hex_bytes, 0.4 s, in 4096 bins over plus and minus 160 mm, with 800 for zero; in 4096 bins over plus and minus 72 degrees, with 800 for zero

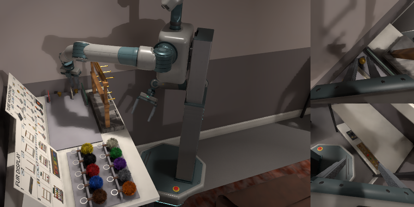R -51 1187 1649, -36 80 -48, -89 -14 44, 128. L -517 986 1703, 7 96 25, 96 0 -27, 34. Base. Camera 1828, 3 54 84, 100 -5 0

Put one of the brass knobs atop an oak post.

8008008008008008000007CE8038D27F9807807BCB800800800
